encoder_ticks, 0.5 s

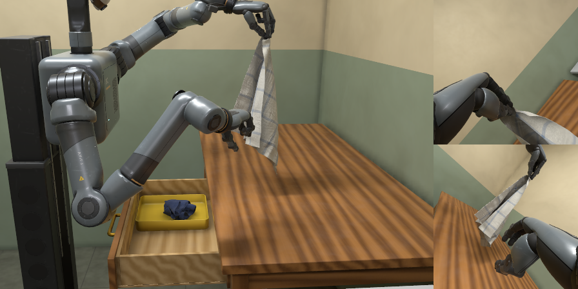R joints 6 21 5 136 64 -76 -21, 509 -141 1041, 33 43 -84, 51 66 54, 44, tips 17 17 123, 26 77 125, 6 77 124, -13 40 67. L joints 108 71 -74 117 59 -68 65, 612 67 1324, 50 3 -86, -84 24 -48, 0, tips 15 -37 124, 24 -48 124, 6 -47 125, -14 -43 56. Torso joints 646. Base. Camera 382 -1313 1376, 5 96 -29, 100 -5 1
2120,2286,2109,3593,2774,1186,1807,44,17,17,123,26,77,125,6,77,124,-13,40,67,3276,2857,1208,3384,2716,1274,2786,0,15,-37,124,24,-48,124,6,-47,125,-14,-43,56,646,0,0,2048

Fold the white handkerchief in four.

2119,2286,2109,3594,2774,1186,1807,44,17,17,123,26,77,125,6,78,124,-13,41,66,3274,2859,1209,3383,2718,1278,2783,0,21,-72,107,23,-32,116,6,-33,115,-13,-42,57,647,0,0,2048
